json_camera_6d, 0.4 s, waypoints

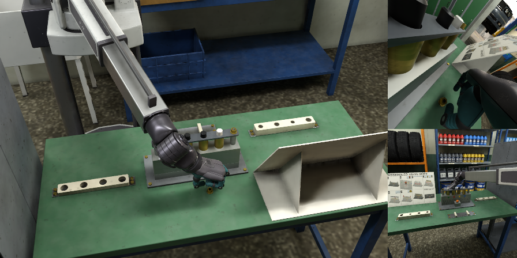R 51 172 1258, 1 74 67, 97 -18 18, 15, tips 17 24 104, 18 71 105, 7 36 87, -9 32 78, -18 33 70. Base. Camera 1014, -1 -74 -68
{"arm": {"position": [0.051, 0.172, 1.258], "rotation": [-0.252, -0.643, 0.723, 0.968, -0.178, 0.179], "gripper": 0.015, "thumb": [0.017, 0.024, 0.104], "index": [0.018, 0.071, 0.105], "middle": [0.007, 0.036, 0.087], "ring": [-0.009, 0.032, 0.078], "little": [-0.018, 0.033, 0.070]}, "base": [0.000, 0.000, 0.000]}

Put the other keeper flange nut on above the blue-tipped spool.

{"arm": {"position": [0.052, 0.191, 1.275], "rotation": [-0.309, -0.635, 0.708, 0.951, -0.215, 0.222], "gripper": 0.015, "thumb": [0.017, 0.024, 0.104], "index": [0.018, 0.072, 0.105], "middle": [0.007, 0.036, 0.087], "ring": [-0.009, 0.032, 0.078], "little": [-0.018, 0.033, 0.071]}, "base": [0.000, 0.000, 0.000]}
